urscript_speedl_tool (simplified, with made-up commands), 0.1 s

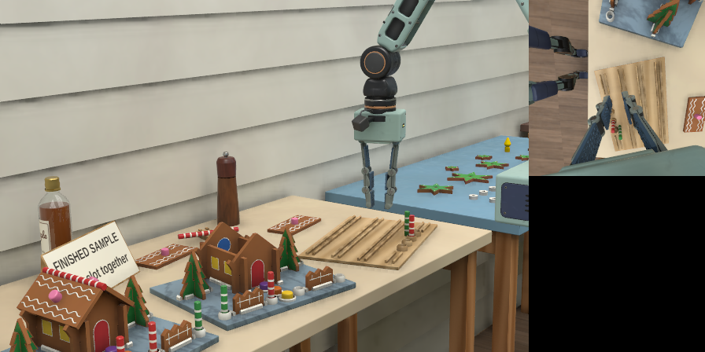R 227 417 1652, -1 100 0, -93 0 35, 25. Base. Camera 549, -1 22 98, 100 3 0

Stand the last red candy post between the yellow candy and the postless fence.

speedl(in_tool([-0.219, -0.077, -0.015, 0.00, 0.00, 0.00]), a=5)
rq_move(208)
set_base([0.000, 0.000, 0.00])
